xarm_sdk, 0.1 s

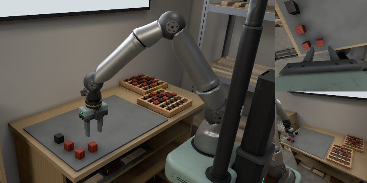R 428 303 904, 0 0 -100, -11 -99 0, 48. Camera -338 930 1530, 60 -69 -40, -74 -67 6
arm.set_servo_cartesian([427.7, 303.2, 904.2, 179.8, 0.0, -6.5])
arm.set_gripper_position(369)

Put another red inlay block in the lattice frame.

arm.set_servo_cartesian([427.0, 307.2, 886.2, 180.1, -0.1, -6.4])
